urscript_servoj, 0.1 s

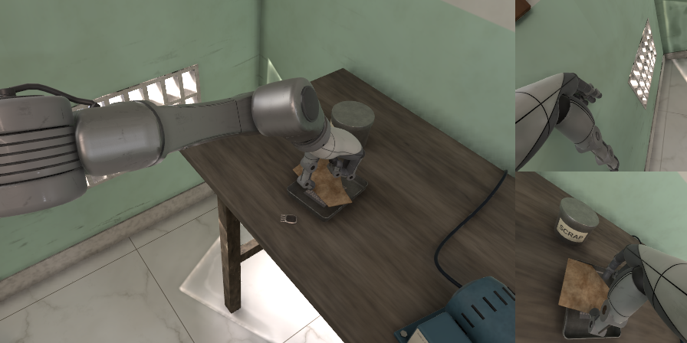R joints 55 85 -88 51 87 -37 51, 547 -905 35, 0 0 -100, 52 -86 -1, 37, tips 13 14 127, 16 87 126, 7 48 70, -11 46 62. L joints 39 -6 -39 109 -8 -115 47, 570 -54 79, 0 0 -100, -100 0 0, 104, tips 9 10 133, 25 -112 135, 6 -113 135, -11 -113 131. Torso joints 585. Camera -2 -846 600, 69 9 -72, 16 -99 2
servoj([0.9649, 1.4778, -1.5402, 0.8835, 1.5195, -0.6382, 0.8861]) # right
rq_move(163) # right
set_thumb([0.013, 0.014, 0.127]) # right
set_index([0.016, 0.087, 0.126]) # right
set_middle([0.007, 0.048, 0.070]) # right
set_ring([-0.011, 0.046, 0.062]) # right
servoj([0.6884, -0.1079, -0.6733, 1.8979, -0.1333, -2.0155, 0.8148]) # left
rq_move(0) # left
set_thumb([0.009, 0.010, 0.133]) # left
set_index([0.025, -0.112, 0.135]) # left
set_middle([0.006, -0.113, 0.135]) # left
set_ring([-0.011, -0.113, 0.131]) # left
set_torso([0.585])

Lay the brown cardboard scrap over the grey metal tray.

servoj([0.9450, 1.4556, -1.5327, 0.8427, 1.5401, -0.6192, 0.8581]) # right
rq_move(201) # right
set_thumb([0.013, 0.020, 0.126]) # right
set_index([0.017, 0.079, 0.125]) # right
set_ring([-0.011, 0.045, 0.062]) # right
